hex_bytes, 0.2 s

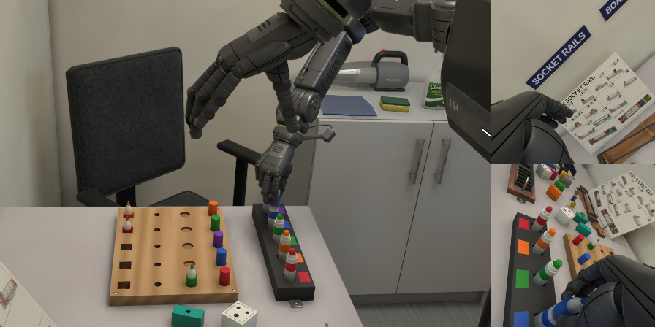R 110 618 1129, 1 100 1, -53 1 -85, 14, tips 13 26 104, 20 52 106, 5 52 105, -8 35 51, -18 34 46. L 16 233 578, 0 100 0, 99 0 13, 81, tips 13 10 103, 18 -89 104, 3 -90 105, -11 -90 102, -24 -88 86. Base. Camera 720, 3 43 90, 100 -7 0

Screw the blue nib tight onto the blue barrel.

8058007FF7EF801AF3FF87F57C581280281C80580181F809800800800800800800800800800800800800000800800800800800800800800800800800800800800800800800800
